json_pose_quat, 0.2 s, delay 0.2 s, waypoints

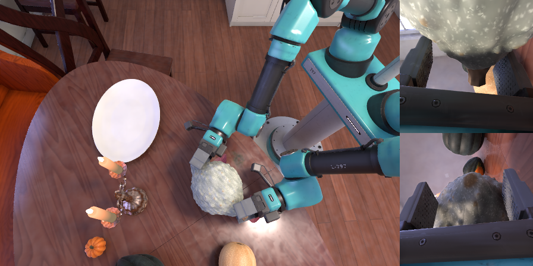R 806 72 119, 80 57 -19, -17 -10 -98, 81. L 750 244 130, 98 -4 -17, -16 18 -97, 76. Camera 895 219 744, -20 -36 -91, -93 37 5
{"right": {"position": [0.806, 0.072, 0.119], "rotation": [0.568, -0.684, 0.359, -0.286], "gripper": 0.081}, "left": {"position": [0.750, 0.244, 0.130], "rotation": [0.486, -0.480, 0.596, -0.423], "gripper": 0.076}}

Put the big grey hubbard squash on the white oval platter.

{"right": {"position": [0.819, 0.053, 0.129], "rotation": [0.569, -0.694, 0.340, -0.281], "gripper": 0.075}, "left": {"position": [0.772, 0.199, 0.140], "rotation": [0.484, -0.467, 0.600, -0.434], "gripper": 0.070}}
